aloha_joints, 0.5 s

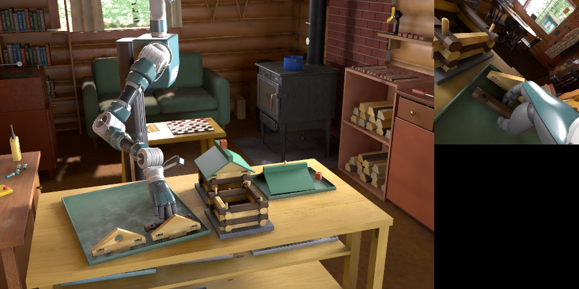R joints -33 37 49 83 37 -51 17, 228 -696 24, 1 0 -100, 57 -82 1, 27, tips 15 26 124, 24 68 125, 7 68 125, -10 40 66, -21 39 60. Torso joints 782. Base. Camera 612 -2088 810, -14 93 -34, 99 14 -2
[-0.569, 0.644, 0.856, 1.455, 0.641, -0.883, 0.305, 0.28, 0.015, 0.026, 0.124, 0.024, 0.068, 0.125, 0.007, 0.068, 0.125, -0.010, 0.040, 0.066, -0.021, 0.039, 0.060, 0.782, 0.000, 0.000, 0.000]

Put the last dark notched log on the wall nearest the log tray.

[-0.568, 0.656, 0.849, 1.443, 0.668, -0.873, 0.276, 0.28, 0.015, 0.026, 0.124, 0.024, 0.067, 0.125, 0.007, 0.067, 0.125, -0.010, 0.040, 0.065, -0.021, 0.039, 0.060, 0.782, 0.000, 0.000, 0.000]
